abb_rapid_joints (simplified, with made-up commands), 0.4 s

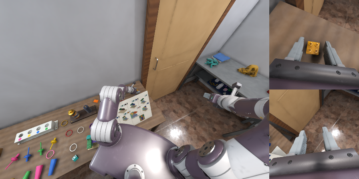R joints 30 2 12 126 95 21 62, 463 -325 419, 71 1 -70, 1 -100 0, 43. L joints 14 69 60 16 93 30 52, 619 210 28, 62 -36 -70, -51 -86 -1, 52. Torso joints 816. Base. Camera 13 25 903, 56 20 -80, 34 -94 0
T_ROB_R: MoveAbsJ [29.7,2.2,12.3,126.2,95.0,21.3,62.4], v10, fine, tool0;
T_ROB_R: g_MoveTo 43.3;
T_ROB_L: MoveAbsJ [13.6,69.3,60.0,15.9,93.1,29.8,51.8], v10, fine, tool0;
T_ROB_L: g_MoveTo 52.4;
Set_torso [816.2];
Set_base [0.0,0.0,0.0];

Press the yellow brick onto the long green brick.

T_ROB_R: MoveAbsJ [29.7,2.2,12.2,126.2,95.0,21.2,62.5], v10, fine, tool0;
T_ROB_L: MoveAbsJ [13.6,70.8,59.4,15.2,93.4,29.7,51.5], v20, fine, tool0;
Set_base [0.1,-0.1,0.0];
